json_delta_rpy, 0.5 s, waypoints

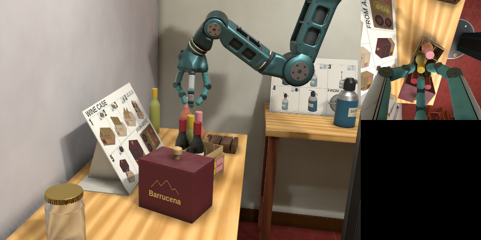R 455 44 242, 0 0 -100, -92 39 -1, 29, tips 0 -23 152, 20 12 152, -19 11 152. Base. Camera 260 1240 537, 18 -94 -28, -98 -19 2

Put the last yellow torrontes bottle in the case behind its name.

{"arm": {"position": {"x": 0.3, "y": -0.7, "z": -0.4}, "rotation": {"roll": -0.1, "pitch": 0.0, "yaw": 0.0}, "thumb": {"thumb_x": 0.0, "thumb_y": 0.7, "thumb_z": 0.0}, "index": {"index_x": 0.2, "index_y": 0.0, "index_z": 0.0}, "middle": {"middle_x": 0.1, "middle_y": 0.4, "middle_z": 0.0}}, "base": {"forward": 21.1, "left": -0.5, "turn_left": -3.2}}
